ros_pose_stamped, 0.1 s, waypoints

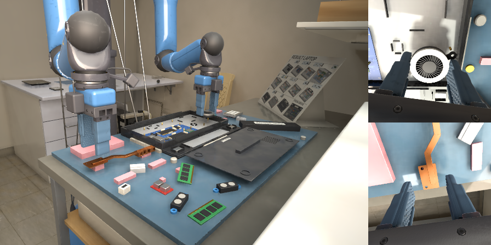R 427 -324 68, 0 0 -100, 100 2 0, 46. L 396 119 64, 0 0 -100, 16 99 0, 52. Base. Camera 879 -573 277, -62 73 -30, 75 66 5
right_pose: {position: {x: 0.4267, y: -0.3245, z: 0.0677}, orientation: {x: -0.701, y: -0.713, z: 0.001, w: 0.002}}
right_gripper: {position: 0.0464}
left_pose: {position: {x: 0.3957, y: 0.1187, z: 0.0636}, orientation: {x: -0.079, y: -0.997, z: 0.000, w: 0.001}}
left_gripper: {position: 0.0521}
base: {forward: 0.0000, left: 0.0000, turn_left: 0.000}

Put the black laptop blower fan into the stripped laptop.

right_pose: {position: {x: 0.4260, y: -0.3240, z: 0.0594}, orientation: {x: -0.698, y: -0.716, z: 0.001, w: 0.002}}
right_gripper: {position: 0.0384}
left_pose: {position: {x: 0.3955, y: 0.1200, z: 0.0573}, orientation: {x: -0.079, y: -0.997, z: -0.001, w: -0.003}}
left_gripper: {position: 0.0423}
base: {forward: 0.0004, left: 0.0000, turn_left: 0.000}
